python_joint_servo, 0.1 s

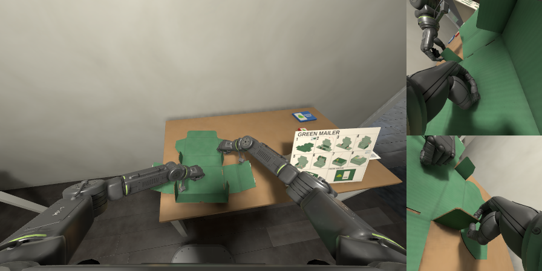R joints 44 24 -57 56 91 -40 -74, 607 -111 53, 25 9 -96, 32 93 17, 0, tips 15 30 91, 16 43 92, 5 37 62, -8 34 55, -18 33 50. L joints 43 30 -84 79 68 -22 -23, 466 23 -2, 6 -13 -99, -42 90 -14, 0, tips 14 -34 88, 16 -42 90, 5 -38 53, -9 -36 47, -18 -35 43. Torso joints 820. Base. Head 0 47. Camera 130 0 710, 68 0 -73, 0 -100 0
right.servo_j([0.765, 0.427, -0.988, 0.974, 1.591, -0.690, -1.287])
right.gripper.move(0.000)
right.move_thumb(0.015, 0.030, 0.091)
right.move_index(0.016, 0.043, 0.092)
right.move_middle(0.005, 0.037, 0.062)
right.move_ring(-0.008, 0.034, 0.055)
right.move_little(-0.018, 0.033, 0.050)
left.servo_j([0.746, 0.522, -1.472, 1.383, 1.195, -0.382, -0.396])
left.gripper.move(0.000)
left.move_thumb(0.014, -0.034, 0.088)
left.move_index(0.016, -0.042, 0.090)
left.move_middle(0.005, -0.038, 0.053)
left.move_ring(-0.009, -0.036, 0.047)
left.move_little(-0.018, -0.035, 0.043)
torso.move(0.820)
base.move(0.000, 0.000, 0.000)
head.move(0.001, 0.820)

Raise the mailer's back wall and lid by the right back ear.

right.servo_j([0.768, 0.422, -0.987, 0.964, 1.595, -0.693, -1.293])
right.move_thumb(0.018, 0.050, 0.077)
right.move_index(0.021, 0.024, 0.075)
right.move_middle(0.005, 0.037, 0.059)
right.move_ring(-0.008, 0.034, 0.052)
right.move_little(-0.017, 0.033, 0.048)
left.servo_j([0.739, 0.513, -1.483, 1.354, 1.231, -0.361, -0.437])
left.move_thumb(0.018, -0.051, 0.077)
left.move_index(0.020, -0.026, 0.077)
left.move_ring(-0.009, -0.036, 0.046)
